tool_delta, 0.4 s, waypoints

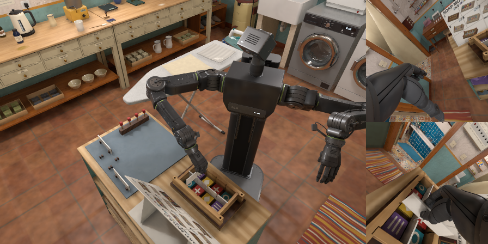R 63 982 685, -3 100 -4, 70 -1 -72, 0, tips 13 32 104, 20 45 105, 6 45 106, -9 36 48, -18 35 44. L 519 819 565, 0 100 0, 38 0 93, 81, tips 13 10 103, 18 -89 104, 3 -90 105, -11 -90 102, -24 -88 86. Base. Camera 1936, -1 70 72, 100 2 0

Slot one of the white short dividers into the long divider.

R504503506500500498499t500507498i499496499m500496498r500500500l500500500 L501500500500500500500 B500500500
